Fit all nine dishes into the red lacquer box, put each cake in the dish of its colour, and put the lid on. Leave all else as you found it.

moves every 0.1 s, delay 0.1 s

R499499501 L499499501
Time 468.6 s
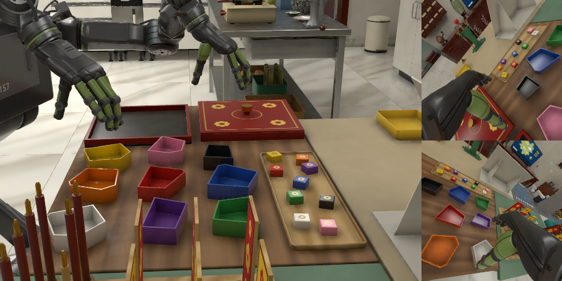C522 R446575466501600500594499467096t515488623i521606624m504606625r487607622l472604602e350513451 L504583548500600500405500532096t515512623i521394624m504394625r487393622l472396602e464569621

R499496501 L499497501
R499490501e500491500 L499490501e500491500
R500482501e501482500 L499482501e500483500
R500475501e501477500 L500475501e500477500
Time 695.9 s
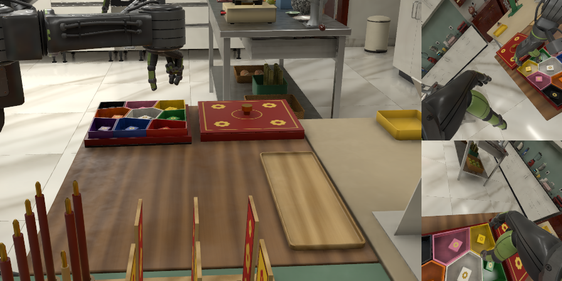C522 R474598604499600500565500576055t515513625i524581626m506584626r490540566l478539560e477545509 L433557648500600501400500503096t515512623i521394624m504394625r487393622l472396602e348551653

R562498488500501499500t500502500m500496500
R562500488500502499500
R562501488i500498499m500497499l501500499e501501496
R561504488500501500500i500499500m500499500l501500500
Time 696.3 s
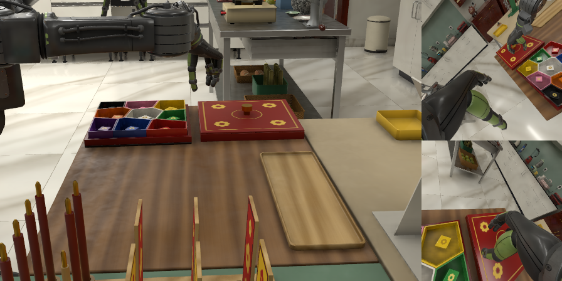C522 R501598599500600500567500575049t515515625i524578626m506579626r490540566l478539560e478546504 L433557648500600500400500503096t515512623i521394624m504394625r487393622l472396602e347551653

R558506489
R543514491500501499500
R528517494
R513512497
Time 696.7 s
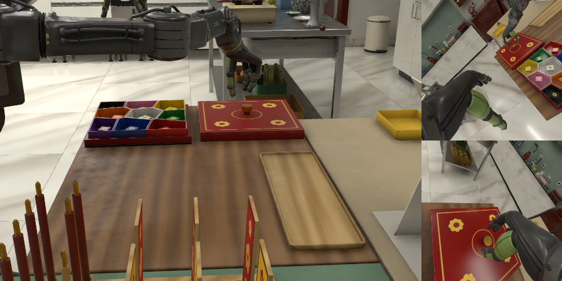C522 R523602595500600500568501574047t515515625i524577626m506578626r490540566l479539560e477550508 L433557648500600501400500503096t515512623i521394624m504394625r487393622l472396602e347550653

hold
R499499499
hold
hold
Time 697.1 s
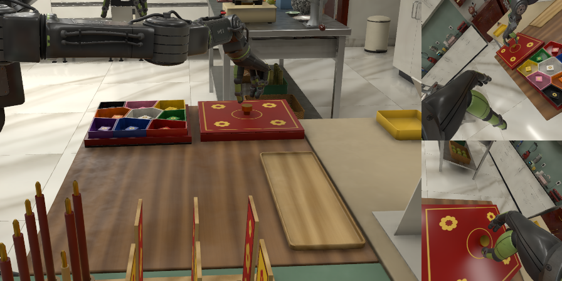C522 R525605595500600500568500574047t515515625i524577626m506578626r490540566l479539560e476550508 L433557648500600501400500503096t515512623i521394624m504394625r487393622l472396602e347550653

hold
hold
R498499499
hold
hold
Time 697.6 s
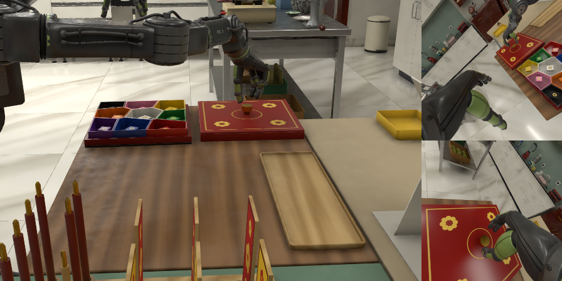C522 R525605595500600500568500574047t515515625i524577626m506578626r490540566l479539560e476551508 L433557648500600501400500503096t515512623i521394624m504394625r487393622l472396602e347550653

hold
R500504497501500501500
R500511495502500501500
R500517496
R499519498t500505500i500494500m500495500
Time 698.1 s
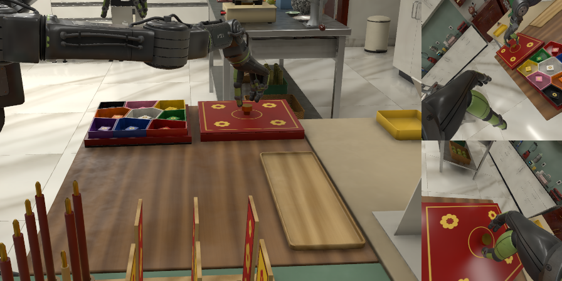C522 R525609594499600501568499574047t515515625i524577626m506578626r490540566l479539560e476553507 L433557648500600501400500503096t515512623i521394624m504394625r487393622l472396602e347550653

R499515499
R500510499t500505500i500494500m500495500
R500504499t500505500i500494500m500494500
Rt500505500i500494500m500495500
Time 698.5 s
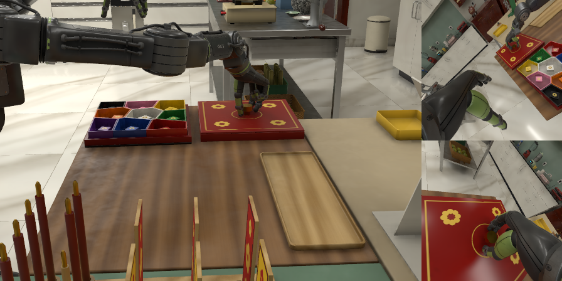C522 R525614594500600501568499574036t515520625i524570626m506572626r490540566l479539560e476556508 L433557648500600500400500503096t515512623i521394624m504394625r487393622l472396602e347550653

R499499498t500505500i500494500m500494500
Rt500506500i500494500m500494500
Rt500506500i500494500m500494500
Rt500507500i500499500m500494500
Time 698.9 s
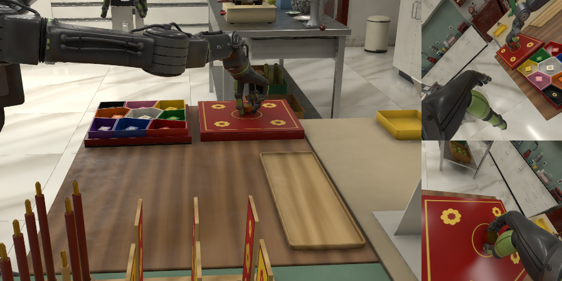C522 R525614594500600501568499574024t515526625i524564626m506564626r490540566l479539560e476556508 L433557648500600501400500503096t515512623i521394624m504394625r487393622l472396602e347550653

Rt500504499m500494499
Ri499497499m500499499
Rt500510497i499491498m500496498l500500499
Rt501518495i498488497m500493497r500500497l500500497
Rt502523493i498486496m500490496l501500497
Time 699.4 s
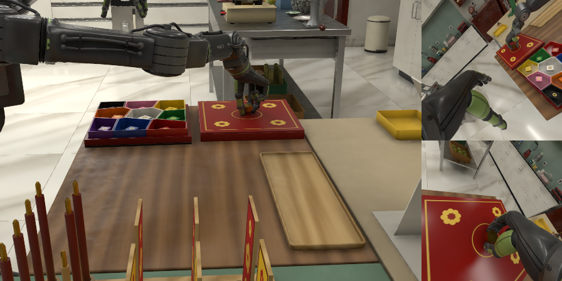C522 R525614594500600501568499574019t515528625i524563626m506561625r490540565l479539559e476556507 L433557648500600500400500503096t515512623i521394624m504394625r487393622l472396602e347550653

Rr500500497
Rm500492496r500500497l501501497
hold
R499497499i498488496r500500497
R499487499r500501497l500500498
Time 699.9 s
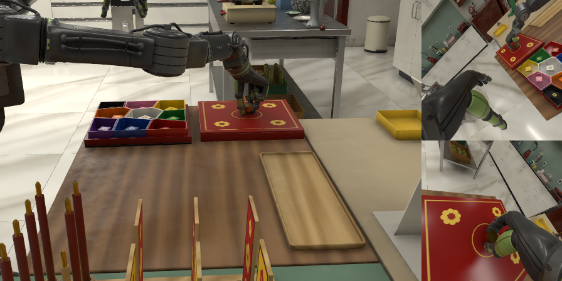C522 R525614594500600501568499574018t515528625i524562626m507560625r490540561l479540555e476556507 L433557648500600501400500503096t515512623i521394624m504394625r487393622l472396602e347550653

R499475499
R500464499r500501497l500500498e503479497
R496461498e504479497
R482468497e505483490
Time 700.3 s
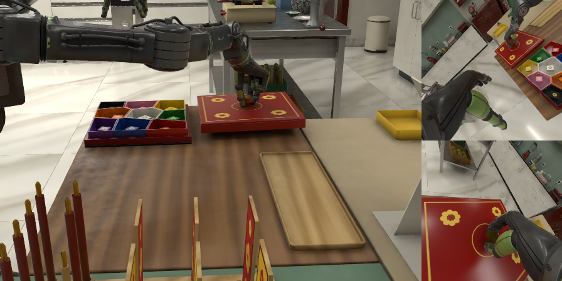C522 R525604594500600501568499574018t515529624i524562626m507560625r490541558l479540553e477549505 L433557648500600500400500503096t515512623i521394624m504394625r487393622l472396602e347550653

R466479495t504521493r500501499l500501499
R458489493
R455494493500499500500
R454497494
